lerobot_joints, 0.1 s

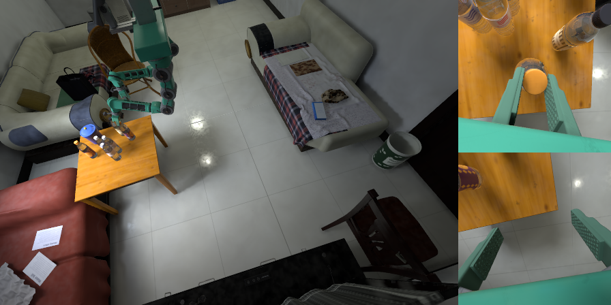R joints -20 -21 58 71 131 132 148, 428 -80 816, 7 1 -100, 6 -100 -1, 104. L joints -13 7 3 98 148 104 147, 534 112 777, 38 -9 -92, -23 -97 0, 29. Torso joints 247. Base. Camera -174 1410 1990, -6 -51 -86, -96 27 -9
{"right_j1.pos": -20.4, "right_j2.pos": -21.0, "right_j3.pos": 58.3, "right_j4.pos": 71.4, "right_j5.pos": 131.0, "right_j6.pos": 131.9, "right_j7.pos": 148.3, "right_grip.pos": 100, "left_j1.pos": -12.9, "left_j2.pos": 7.2, "left_j3.pos": 2.9, "left_j4.pos": 98.5, "left_j5.pos": 147.9, "left_j6.pos": 103.5, "left_j7.pos": 147.3, "left_grip.pos": 28, "t1.pos": 247.0, "forward.pos": 0.0, "left.pos": 0.0, "turn_left.pos": 0.0}

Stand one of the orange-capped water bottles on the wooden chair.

{"right_j1.pos": -20.4, "right_j2.pos": -13.3, "right_j3.pos": 52.7, "right_j4.pos": 69.0, "right_j5.pos": 137.1, "right_j6.pos": 121.7, "right_j7.pos": 149.6, "right_grip.pos": 100, "left_j1.pos": -8.7, "left_j2.pos": 3.7, "left_j3.pos": 5.9, "left_j4.pos": 104.4, "left_j5.pos": 144.6, "left_j6.pos": 110.4, "left_j7.pos": 143.8, "left_grip.pos": 0, "t1.pos": 247.2, "forward.pos": 0.0, "left.pos": 0.0, "turn_left.pos": 0.0}
